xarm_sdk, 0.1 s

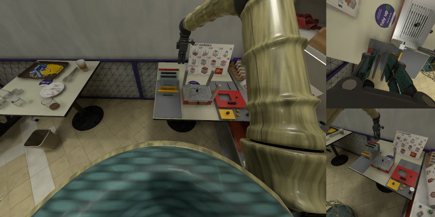R 957 -135 280, 1 0 -100, -100 2 -1, 33. Base. Camera 123 0 767, 58 1 -81, 1 -100 0
arm.set_servo_cartesian([957.1, -134.7, 280.1, -179.4, 0.1, -91.3])
arm.set_gripper_position(249)
base.move(0.0, 0.0, 0.0)

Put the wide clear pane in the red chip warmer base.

arm.set_servo_cartesian([991.1, -99.6, 260.5, -178.5, 0.1, -91.4])
base.move(0.1, 0.0, 0.0)
